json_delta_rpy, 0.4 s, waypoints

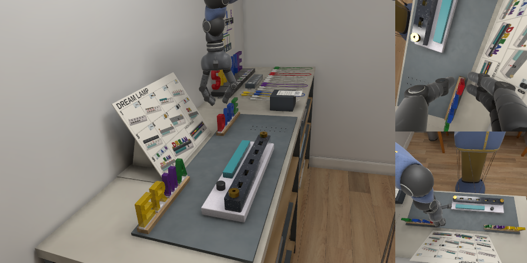R 746 -226 1045, -1 1 -100, 97 25 0, 25, tips 0 -25 177, 15 23 178, -15 23 178. Base. Camera 373 836 1392, 37 -84 -39, -92 -37 -9

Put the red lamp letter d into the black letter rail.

{"arm": {"position": {"x": 22.2, "y": -67.5, "z": -55.4}, "rotation": {"roll": -0.3, "pitch": -0.1, "yaw": -14.2}, "grip": 0.17, "thumb": {"thumb_x": 0.0, "thumb_y": -0.3, "thumb_z": 0.3}, "index": {"index_x": 0.0, "index_y": 0.2, "index_z": 0.2}, "middle": {"middle_x": 0.0, "middle_y": 0.4, "middle_z": 0.3}}}
